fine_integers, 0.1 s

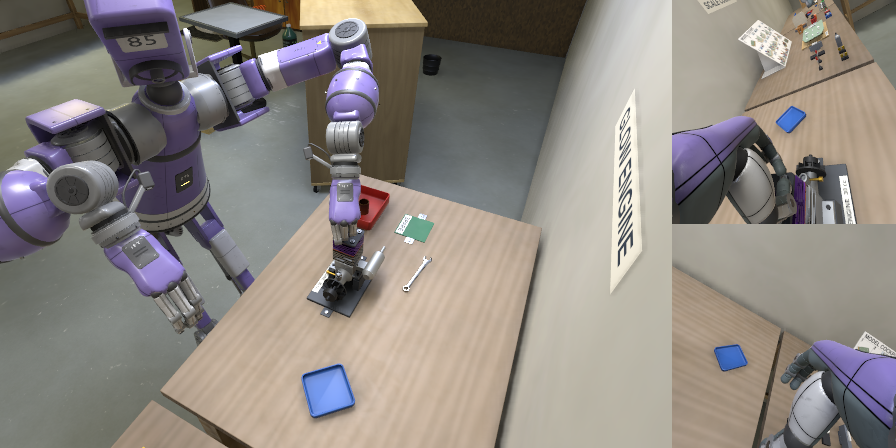R 428 -273 263, 0 0 -100, 100 -1 0, 69, tips 15 5 125, 21 89 125, 4 89 126, -12 89 122. L 479 88 158, 0 1 -100, -62 79 1, 0, tips 18 -36 106, 18 -56 108, 7 -44 63, -10 -42 56. Base. Camera 876 -425 796, -46 58 -68, 79 61 -1
42804,-27284,26278,-22268,-22125,25,6890,1516,487,12451,2130,8875,12542,430,8879,12552,-1236,8888,12213,47946,8796,15785,10285,-29674,-106,0,1767,-3558,10635,1849,-5603,10827,652,-4432,6320,-990,-4206,5621,0,0,0

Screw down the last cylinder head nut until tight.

42819,-27272,26204,-22267,-22119,46,6913,1535,513,12453,2127,8865,12541,433,8872,12554,-1231,8833,12213,48027,8759,15730,5713,-30912,-109,0,1873,-4442,10183,2030,-4677,10279,652,-4440,6299,-985,-4131,5663,-1,25,1
